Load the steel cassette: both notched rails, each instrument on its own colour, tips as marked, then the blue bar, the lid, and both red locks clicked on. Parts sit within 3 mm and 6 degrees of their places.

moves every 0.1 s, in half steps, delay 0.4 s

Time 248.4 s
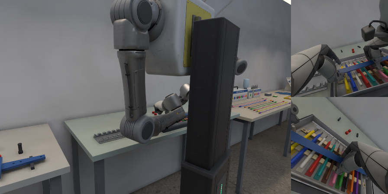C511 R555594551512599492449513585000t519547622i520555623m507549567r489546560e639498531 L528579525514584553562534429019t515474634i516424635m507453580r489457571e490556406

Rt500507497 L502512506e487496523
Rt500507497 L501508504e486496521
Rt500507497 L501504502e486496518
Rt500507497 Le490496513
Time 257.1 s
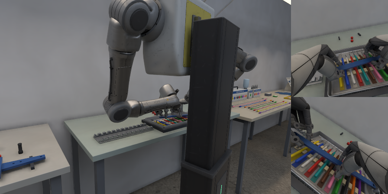C511 R553590553485599492431495572005t517536622i518567624m506547580r489543571e648492520 L529582529532591528569497428005t516465634i517436636m507451568r489454560e466546437

Rt500508498m500500497r500500497
Rt500508498m500500497r500501497
Rt500508498m500500497r500501497 Lt501493498i501507498
Rt500508497m500500497r500501497 Lt500499500i500501500
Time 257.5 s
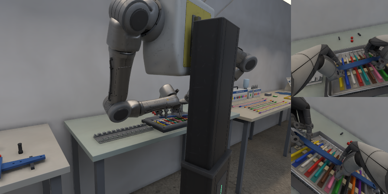C511 R553590553485599492431495572004t517536622i518566624m507547575r489543567e648492520 L529582529532591528569497428005t516465634i517436636m507451568r489454560e466546437

Lt500501500i500499500
Rt500508497m500501498r500501498
Rt500508498m500501498 Lt500501500i500499500
Rt500508498r500501499
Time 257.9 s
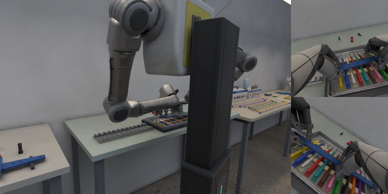C511 R553590553485599492431495572004t517536622i518566624m507547571r489544563e648492520 L529582529532591528569497428006t516466634i517436636m507451568r489454560e466546437

Rt500508498m500501499r500501499 Lt499504500i499496500
Rt500508497 Lt499508500i500490499m500501505r500502505
Rt500508497 Lm500501504
Rt500508497 Li500494500m500501508r500501506
Rt500508498 Lt500501500m500500507r500501506
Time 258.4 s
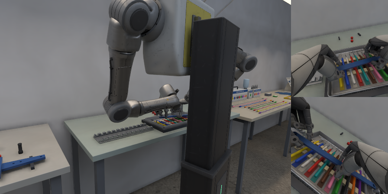C511 R553590553485599492431495572004t517536622i518566624m507548568r489545561e648492520 L529582529532591528569497428009t516468634i517434636m507451568r489454560e466546437

Rt500508498 Lt500499500m500500506r500501506
Rt500508497 L496492495m500501503e494496505
Rt500508497 L494480492m500500502e488496504
Rt500508497 L484466487e476490509
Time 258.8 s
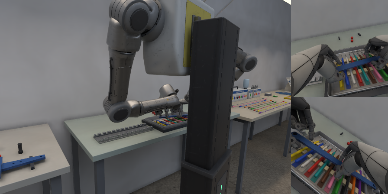C511 R553590553485599492431495572005t517537622i518566624m507549568r489546560e648492520 L529582529532591528569497428020t514475634i517425635m507453573r489456565e466546437

Rt500508497e499496508 L474456480e455482517
Rt500508497 L454456470498498504500e445480511
Rt500508498 L429462462493498508500e438486493
Rt500507498 L409470452490498510500e433488474
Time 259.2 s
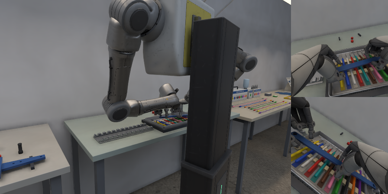C511 R553590553485599492431495572005t517537622i518566624m507549568r489546560e648492520 L529580529532590528569497428019t515474634i516424636m507453579r489457571e465545437

Rt500508498 L399474450490496510500e428486467
Rt500508497 L396476449490496510500e429482465
Rt500508497 L396476449490496513500e430480463
Rt500508497 L395476451490496513500e432478462
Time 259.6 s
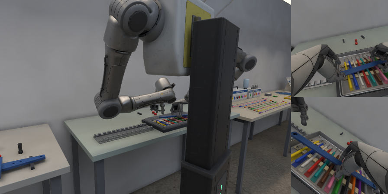C511 R553590553485599492431495572005t517537622i518566624m507549568r489546560e648491521 L519572524530592527570498429020t515474634i517424636m507453580r489457571e454542437

Rt500508497 L396476452489496511500e432474462
Rt499508497 L398478451489496511500e432470459
Rt499508497 L398476451489496511500e434466455
Rt499508498 L396476449489496511500e434462452
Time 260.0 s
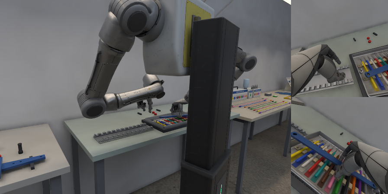C511 R553590553485599493431495572005t517537622i518566624m507549568r489546560e648491521 L498567513523595521572498430020t515474634i516424636m507453580r489457571e439539429

Rt499508498 L396476449489496511500e438460450
Rt499508497 L398478451489496511500e439456449
Rt499508497 L398476451489496511500e442452446
Rt499508497 L400476451489496511500e444448445
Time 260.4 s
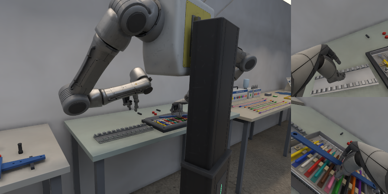C511 R553590553485599492431495572005t517537622i518566624m507549568r489546560e648491521 L477563503515598514574499432020t515474634i517424636m507453580r489457571e425533420

Rt499508497 L402478453489496511500e448446444
Rt499508497 L414480458490498510500
Rt499508497 L438484470493498508500
Rt499508497 L464490480
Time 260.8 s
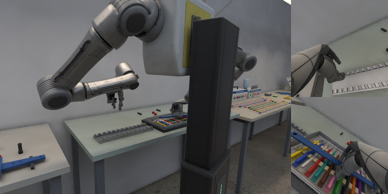C511 R553590553485599492431495572005t517537622i518566624m507549568r489546560e648491521 L456558493507599507576499435020t515474634i517424636m507453580r489457571e412524408

Rt499508497
Rt499508498
Rt499508498
Rt499508497
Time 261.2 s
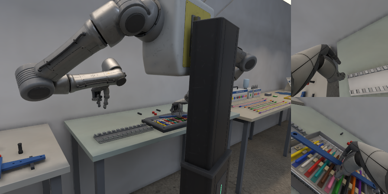C511 R553590553485599493431495572005t517537622i518566624m507549568r489546560e648491521 L438554485501600501577500436020t515474634i517424636m507453580r489457571e404514397

R499494498502500499500t499508497
R498490497505500496500t499508497
R496486495505500493500t499508497
R498484494507500492500t499508497
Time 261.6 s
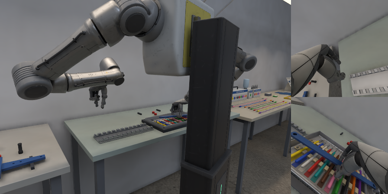C511 R553590553485599492431495572005t517536622i518566624m507549568r489546560e648491521 L436554484500600500577500436020t515474634i517424636m507453580r489457571e403513396

R498482497507502492500t499508497
R498482497508502491500t499508497
R498484497507504492500t499508497
R498488497505506493500t499508498
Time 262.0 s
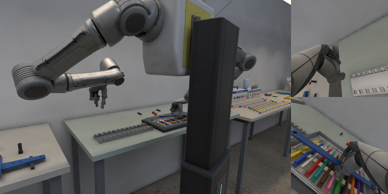C511 R553588553488599495431495572005t517537622i518566624m507549568r489546560e647490523 L436554484500600500577500436020t515474634i517424636m507453580r489457571e403513396

R497492500505510496500t499508498
R497496500503510498500t499508497
R497498500500510500500t499508497
R497500500500510500500t499508497
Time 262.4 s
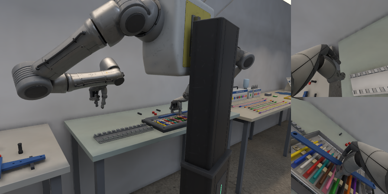C511 R553586553493600500432496573005t517537622i518566624m507549568r489546560e646489525 L436554484500600500577500436020t515474634i517424636m507453580r489457571e403513396

R497500500500512500500t499508497
R498500501500510500500t499508497
R499500498500508500500t499508497
R499500498t499508497
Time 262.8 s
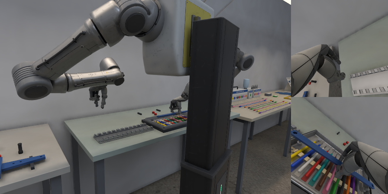C511 R552585553495600502437496577005t517537622i518566624m507549568r489546560e646491525 L436554484500600500577500436020t515474634i517424636m507453580r489457571e403513396

Rt498508497
Rt498508498
Rt498508498
Rt498508497
